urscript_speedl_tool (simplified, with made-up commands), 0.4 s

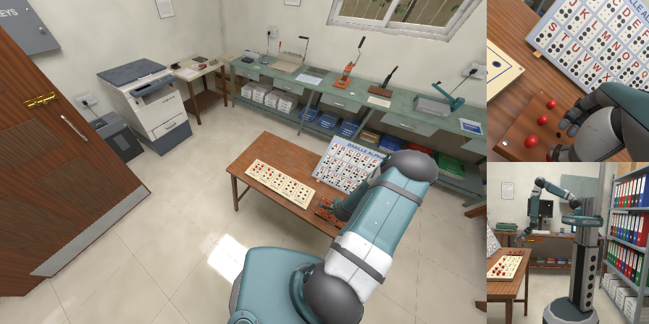R 490 879 364, 0 100 0, 66 0 75, 22, tips 15 28 125, 21 65 125, 4 66 126. Base. Camera 962, 0 77 63, 100 0 0

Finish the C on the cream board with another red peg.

speedl(in_tool([-0.032, -0.007, 0.012, 0.01, -0.01, 0.07]), a=5)
rq_move(195)
set_thumb([0.000, 0.000, 0.000])
set_index([0.000, 0.000, 0.000])
set_middle([0.000, 0.000, 0.000])
set_base([0.000, 0.000, 0.000])
